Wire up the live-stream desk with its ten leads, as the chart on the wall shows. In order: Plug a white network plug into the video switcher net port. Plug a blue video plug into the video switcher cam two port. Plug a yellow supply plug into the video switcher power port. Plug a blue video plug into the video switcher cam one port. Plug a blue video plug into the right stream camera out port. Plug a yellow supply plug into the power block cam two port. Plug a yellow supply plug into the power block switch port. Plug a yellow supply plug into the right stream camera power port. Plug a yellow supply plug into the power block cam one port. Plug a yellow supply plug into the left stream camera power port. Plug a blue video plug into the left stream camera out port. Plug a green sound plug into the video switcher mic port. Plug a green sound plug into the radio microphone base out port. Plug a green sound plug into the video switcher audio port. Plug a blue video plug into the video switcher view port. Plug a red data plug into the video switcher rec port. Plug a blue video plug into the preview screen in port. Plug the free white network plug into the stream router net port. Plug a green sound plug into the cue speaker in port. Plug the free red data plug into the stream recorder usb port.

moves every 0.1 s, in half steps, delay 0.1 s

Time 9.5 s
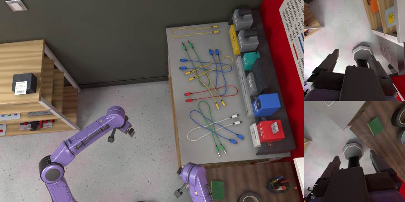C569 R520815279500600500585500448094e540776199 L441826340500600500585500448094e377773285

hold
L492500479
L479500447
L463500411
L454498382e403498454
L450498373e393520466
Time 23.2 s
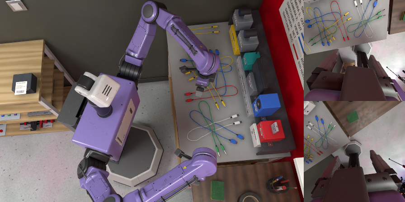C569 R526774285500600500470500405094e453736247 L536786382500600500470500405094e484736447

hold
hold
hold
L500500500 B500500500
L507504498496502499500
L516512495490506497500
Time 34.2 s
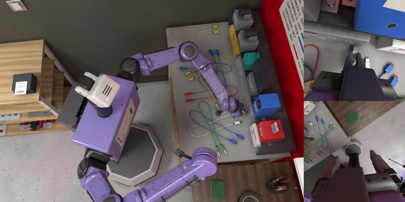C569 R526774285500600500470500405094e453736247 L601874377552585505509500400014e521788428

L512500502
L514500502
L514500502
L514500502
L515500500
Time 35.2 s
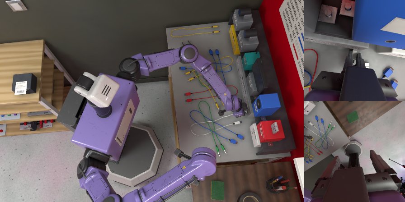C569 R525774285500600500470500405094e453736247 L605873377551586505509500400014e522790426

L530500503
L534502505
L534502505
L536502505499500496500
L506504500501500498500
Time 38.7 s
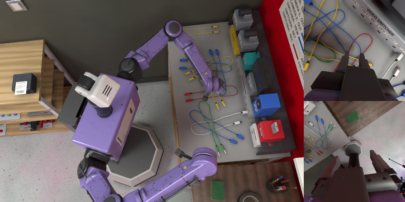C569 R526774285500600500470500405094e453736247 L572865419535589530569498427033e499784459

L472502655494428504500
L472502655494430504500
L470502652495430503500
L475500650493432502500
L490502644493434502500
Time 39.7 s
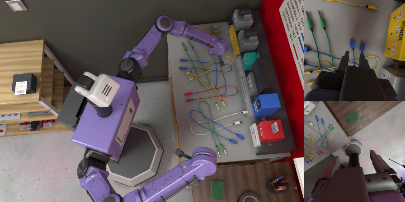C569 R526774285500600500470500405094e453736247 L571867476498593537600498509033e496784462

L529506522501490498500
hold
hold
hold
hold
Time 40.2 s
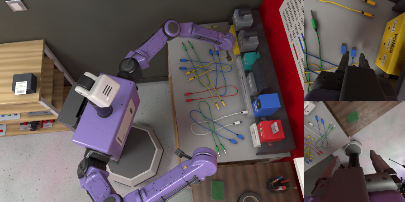C569 R526774285500600500470500405094e453736247 L576868480497593537599498515033e500785458

L500508500506500502500e508506496
L500518500511500504500e515510486
L500532500519498506500e529518474
L501544498523498507500
L501546498519498506500
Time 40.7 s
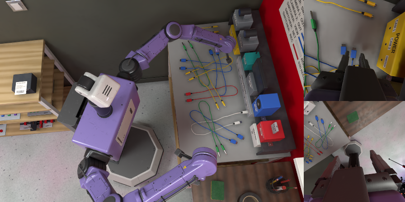C569 R526774285500600500470500405094e453736247 L576872480494589544599499516033e503787455

L501542498
L500530500506500502500
L500520500
hold
hold
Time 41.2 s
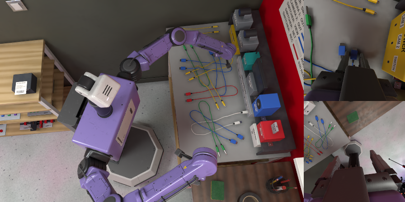C569 R526774285500600500470500405094e453736247 L576878480492587549599500516033e507789451

hold
L500500500500500500497
hold
L500500500500500500497
hold
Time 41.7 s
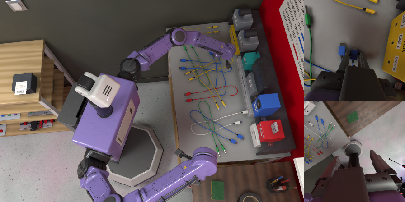C569 R526774285500600500470500405094e453736247 L576878480492587549599500516026e507789451

L500500500500500500497
hold
L500500500500500500497
hold
L498500499500500500497
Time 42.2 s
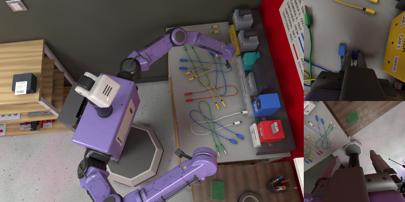C569 R526774285500600500470500405094e453736247 L576879480492587549599500516020e507790451

hold
hold
hold
L499498502500498500490
L499496502500498500490
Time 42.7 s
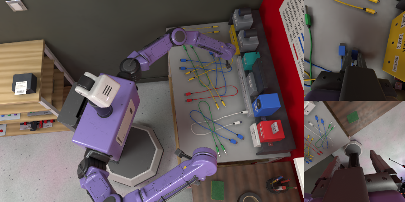C569 R526774285500600500470500405094e453736247 L576878480492587549599500516019e507789451

L499490502500498500491
L499482497500500500500
L492464491500508500500
L481446481500516500500
L464434468502532501500
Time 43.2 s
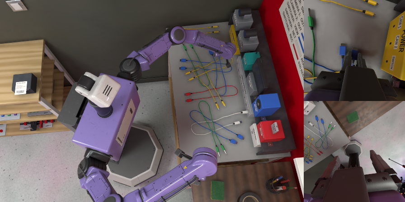C569 R526774285500600500470500405094e453736247 L575874479493587550599500513019e504787454

L451432451502544501500
L449446437502558501500
L455464429500566500500
L475482427502570501500
L493492424502572501500
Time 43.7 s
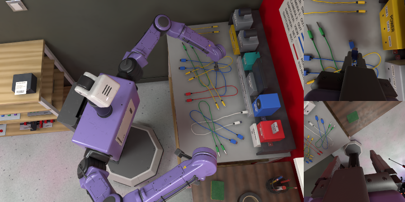C569 R526774285500600500470500405094e453736247 L567864469511586549598500479019e489785466

L509498425502574501500
L516500425500574500500
L517500426500574500500
L520500424501574498500
L530500426501574498500
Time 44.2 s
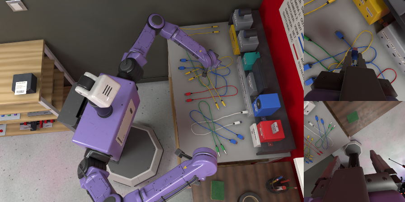C569 R526774285500600500470500405094e453736247 L569863452536586537571501430019e480788470

L545502426501574498500
L571508430500572500500
L590516436500570500500
Re500498500 L602530444500562500500e578480460
L601542453499554497500
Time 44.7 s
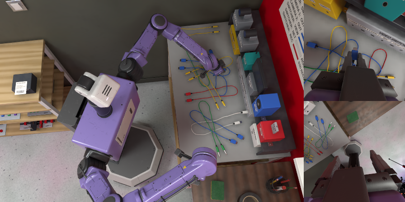C569 R526774285500600500470500405094e453736247 L582866438549586515528501404019e488786467

L589546465499540497500
L572540479499526497500
L551526491
L532514498
L516506501500502500500
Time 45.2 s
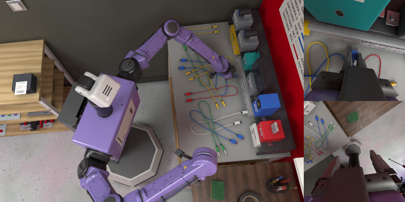C569 R526774285500600500470500405094e453736247 L597873433552585505510500400019e500785458

hold
hold
hold
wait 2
L504500499
L509502499499500497500
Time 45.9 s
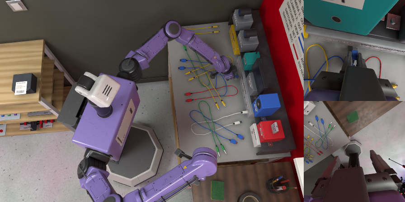C569 R526774285500600500470500405094e453736247 L598873434552585505509500400019e501785457

L513502500
L515500500
L515498500
L515500500
L518500502
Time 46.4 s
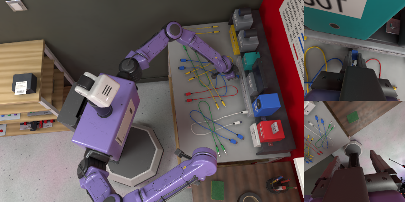C569 R526774285500600500470500405094e453736247 L599874434552585504509500400019e502785456

L522500503
L524500503
L527500502
L530500503
L534500505
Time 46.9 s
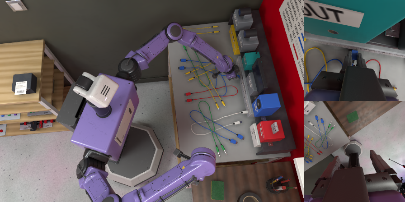C569 R525774285501600500470500405094e453736247 L600874434551586504509500400019e504785455

L532500504
L504502499501500498500
hold
hold
hold
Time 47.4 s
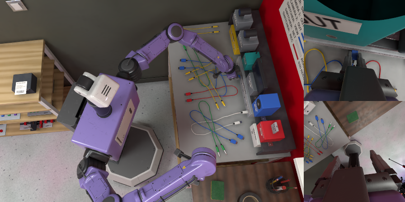C569 R526774285500600500470500405094e453736247 L601874434551586505509500400019e504785454

hold
hold
L503502499500500500500
hold
hold
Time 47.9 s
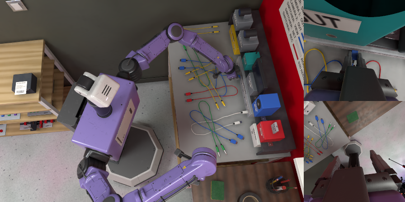C569 R526774285500600500470500405094e453736247 L601874434551586505509500400019e504785454

hold
L503502499500500500511
hold
hold
hold
L496496501
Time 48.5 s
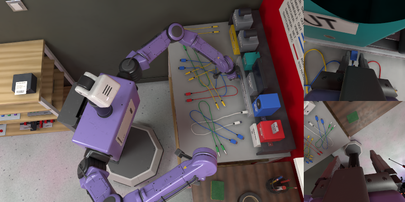C569 R526774285500600500470500405094e453736247 L602874434551586505509500400030e504785454

L492492499499500497500
L485486500499500496500
L468478496
L446468491501502498494
L424454482500510500500
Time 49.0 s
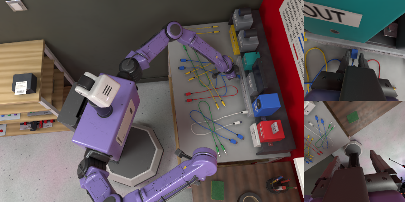C569 R526774285500600500470500405094e453736247 L598872433553585505509500400030e500784459

L409444469499522502500
L400444451501538504500
L401452437502552507500
L415470425502564507500
L434486418503570509500
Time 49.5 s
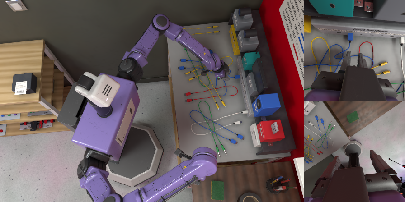C569 R526774285500600500470500405094e453736247 L580861426551586494488501401024e482787469

L457496417503574509500
L474500418506576508500
L486500420506578508500
L490502421506578508500
L490504421506578506500
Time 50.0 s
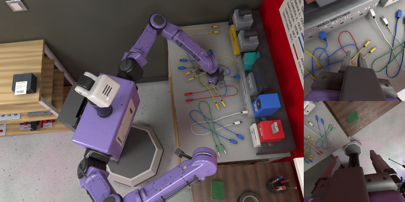C569 R526774285500600500470500405094e453736247 L572860409537589474439502420024e487785467

L489510423506576506500
L488520427507574504500
L490528432507568504500e562496457
L492532445506554502500e550500461
L494528460504538501500
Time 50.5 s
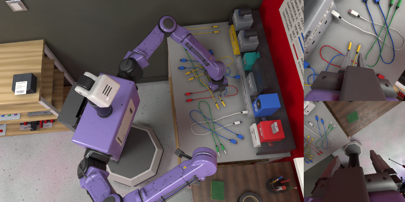C569 R526774285500600500470500405094e453736247 L570864394516592464408501461024e499782459

L497516478502522501500
hold
hold
hold
hold
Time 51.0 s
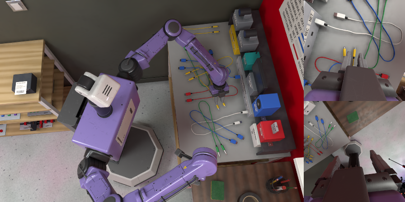C569 R526774285500600500470500405094e453736247 L569867390511592463403501474024e502782457

L498512499494498498500
L497522497489496496500
L495538496480494496500
L497546497478494495500
L498548499482494496500
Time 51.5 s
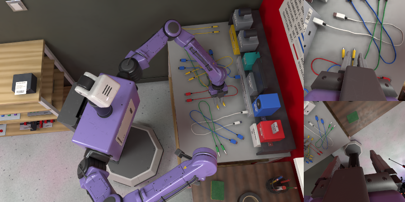C569 R526774285500600500470500405094e453736247 L569872390514589456404501471024e501785458

L500544500
L501532498
L501522498
hold
L498506499500500500476
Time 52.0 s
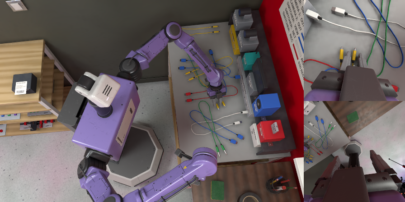C569 R526774285500600500470500405094e453736247 L569878389515587452405500470024e502787457

hold
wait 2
L500500500
L499492502
L499482504500498500500
L500458515500490500500
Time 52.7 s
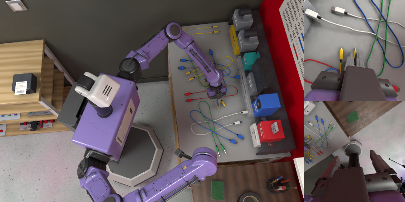C569 R526774285500600500470500405094e453736247 L569878390515587452405500470010e502787457

L501438530500482500500
L501420555500466500500
L500416578500452500500
L502430599498438499500
L501450614498430499500
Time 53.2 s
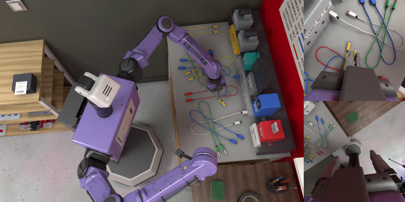C569 R526774285500600500470500405094e453736247 L569865399525587457413501451010e492785464

L501474622498426499500
L502488626498424499500
L502498626498422499500
L503500627499422497500
L515500624501426498500e459508510
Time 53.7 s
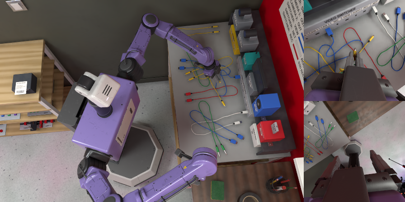C569 R526774285500600500470500405094e453736247 L570860426546586476454500411010e471791473

L529502620501430498500
L553514609500438500500
L576528596500446500500
L590548581501456498500
L592560567501464498500
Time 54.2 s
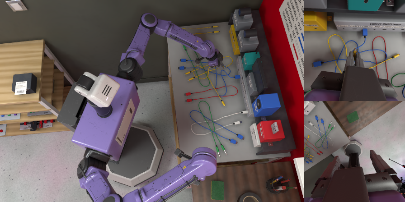C569 R526774285500600500470500405094e453736247 L581864448552585497495500400010e476789472

L582560551501474498500
L568548536501482498500
L550532520
L533516508
L518506502
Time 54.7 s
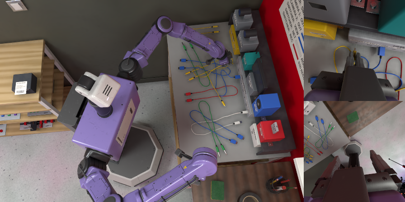C569 R526774285500600500470500405094e453736247 L594873456552585504509500400010e492786464

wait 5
L501500498
hold
hold
hold
L500500500500498500500
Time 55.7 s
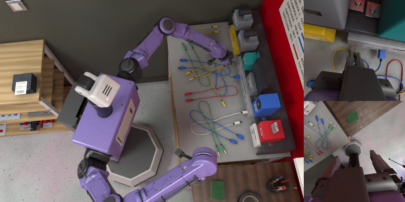C569 R526774285500600500470500405094e453736247 L595873456553585504508500400010e493786463

L504500499
L509502499
L513502500
L515500500
L515498500
L515498500
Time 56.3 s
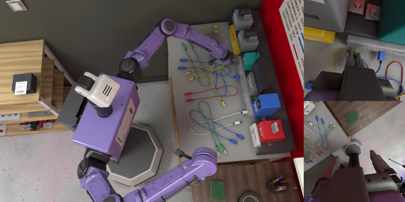C569 R526774285500600500470500405094e453736247 L597874456552585505509500400010e496786462

L515500500
L516500501
L518500502
L522500503
L525500502
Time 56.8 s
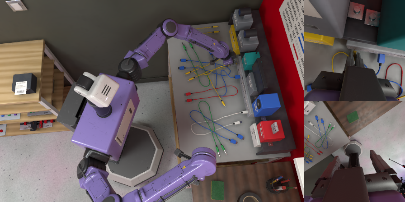C569 R525774285500600500470500405094e453736247 L599873456552586505509500400010e498786460

L528500503
L528500503
L528500503
L535500503
L506506502500500500500
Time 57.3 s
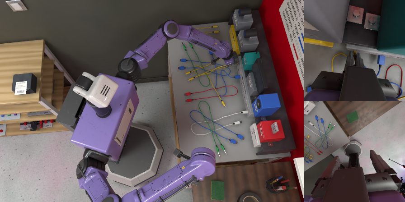C569 R524774285501600500470500405094e453736247 L600873456550586505509500400010e500786458

hold
hold
L504506499
hold
L504506499
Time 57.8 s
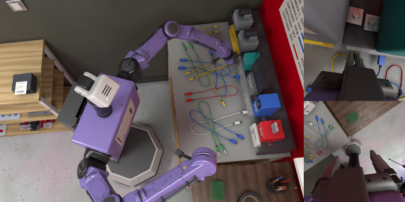C569 R525774285500600500470500405094e453736247 L600873456550586505509500400010e500786459

R506502502 L504504501500500500500
hold
hold
hold
L504504501500500500511
hold
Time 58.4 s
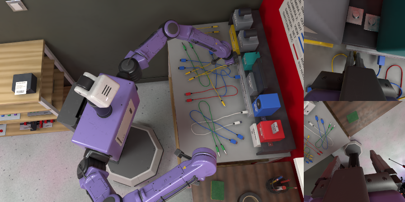C569 R525774285500600500470500405094e453736247 L600873456550586505509500400010e499786459

hold
hold
hold
L494496498
L488494498
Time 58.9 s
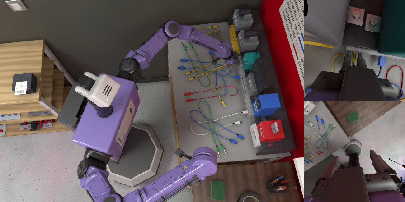C569 R526774285500600500470500405094e453736247 L600874456550586505509500400021e499786459

L473486498
L453476496500502500512
L437464493500512500500
L429454492499524502500
L432450491499542502500
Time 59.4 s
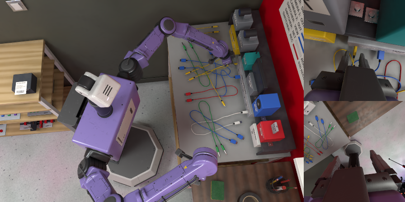C569 R526774285500600500470500405094e453736247 L593870456550586503506500400033e488786466

L438450491499558504500
L442458490501570504500
L447470489501578504500
L447484489501580503500
L447492489499580502500
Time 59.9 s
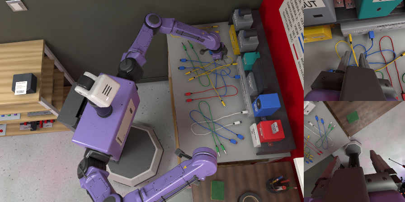C569 R526774285500600500470500405094e453736247 L581862454546588486470501405033e476789472

L444496491499580502500
L444498492501580503500
L444500492501580503500
L444500492503578503500
L442500492503578503500
